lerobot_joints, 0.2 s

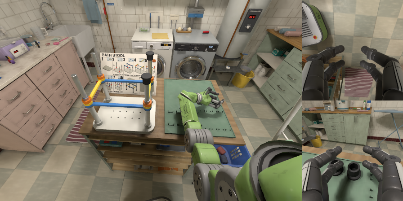R joints 17 21 36 31 -49 -91 -155, 573 -590 81, -5 -97 -24, -100 5 1, 43, tips 19 -29 146, 18 29 147, -18 30 147, -18 -29 147. L joints 78 -25 87 46 53 -139 -130, 162 585 20, 0 0 -100, 26 97 0, 34, tips 18 25 146, 18 -25 146, -18 -25 147, -18 25 147. Torso joints 662. Base. Head -13 46. Camera 111 -18 670, 68 -16 -72, -23 -97 0
{"right_j1.pos": 16.5, "right_j2.pos": 21.4, "right_j3.pos": 35.7, "right_j4.pos": 30.9, "right_j5.pos": -49.0, "right_j6.pos": -91.1, "right_j7.pos": -154.7, "right_grip.pos": 34, "right_thumb_x.pos": 18.6, "right_thumb_y.pos": -29.3, "right_thumb_z.pos": 146.5, "right_index_x.pos": 18.4, "right_index_y.pos": 29.5, "right_index_z.pos": 146.8, "right_middle_x.pos": -18.4, "right_middle_y.pos": 29.7, "right_middle_z.pos": 146.5, "right_ring_x.pos": -18.4, "right_ring_y.pos": -29.3, "right_ring_z.pos": 146.6, "left_j1.pos": 78.1, "left_j2.pos": -25.2, "left_j3.pos": 87.4, "left_j4.pos": 46.3, "left_j5.pos": 53.0, "left_j6.pos": -138.9, "left_j7.pos": -129.9, "left_grip.pos": 27, "left_thumb_x.pos": 18.2, "left_thumb_y.pos": 25.1, "left_thumb_z.pos": 146.5, "left_index_x.pos": 18.4, "left_index_y.pos": -25.2, "left_index_z.pos": 146.4, "left_middle_x.pos": -18.4, "left_middle_y.pos": -25.0, "left_middle_z.pos": 146.5, "left_ring_x.pos": -18.4, "left_ring_y.pos": 25.0, "left_ring_z.pos": 146.5, "t1.pos": 661.8, "forward.pos": 0.0, "left.pos": 0.0, "turn_left.pos": 0.0, "pan.pos": -13.5, "tilt.pos": 45.8}

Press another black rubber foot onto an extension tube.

{"right_j1.pos": 17.0, "right_j2.pos": 23.7, "right_j3.pos": 31.9, "right_j4.pos": 28.5, "right_j5.pos": -50.7, "right_j6.pos": -89.1, "right_j7.pos": -151.7, "right_grip.pos": 34, "right_thumb_x.pos": 18.5, "right_thumb_y.pos": -29.0, "right_thumb_z.pos": 147.0, "right_index_x.pos": 18.4, "right_index_y.pos": 29.2, "right_index_z.pos": 146.6, "right_middle_x.pos": -18.4, "right_middle_y.pos": 29.1, "right_middle_z.pos": 146.9, "right_ring_x.pos": -18.4, "right_ring_y.pos": -29.0, "right_ring_z.pos": 146.7, "left_j1.pos": 78.1, "left_j2.pos": -25.2, "left_j3.pos": 87.4, "left_j4.pos": 46.3, "left_j5.pos": 53.0, "left_j6.pos": -138.9, "left_j7.pos": -129.9, "left_grip.pos": 27, "left_thumb_x.pos": 18.2, "left_thumb_y.pos": 25.3, "left_thumb_z.pos": 146.5, "left_index_x.pos": 18.4, "left_index_y.pos": -25.5, "left_index_z.pos": 146.5, "left_middle_x.pos": -18.4, "left_middle_y.pos": -24.7, "left_middle_z.pos": 146.6, "left_ring_x.pos": -18.4, "left_ring_y.pos": 24.6, "left_ring_z.pos": 146.6, "t1.pos": 661.8, "forward.pos": 0.0, "left.pos": 0.0, "turn_left.pos": 0.0, "pan.pos": -13.5, "tilt.pos": 45.8}
